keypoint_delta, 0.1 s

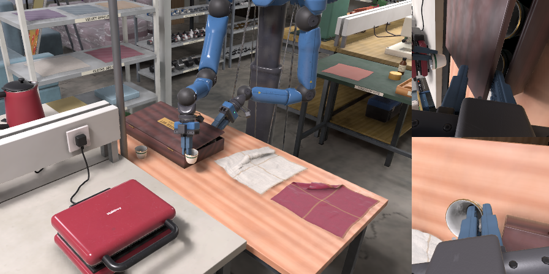R -50 817 1364, 2 92 -39, -88 20 42, 9. L 78 823 1603, -59 54 -60, 38 84 38, 35. Base. Camera 927, 2 48 88, 100 -3 0

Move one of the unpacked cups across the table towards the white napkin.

R543515487502501507517498496 L500500500498495498501503502 B500500500
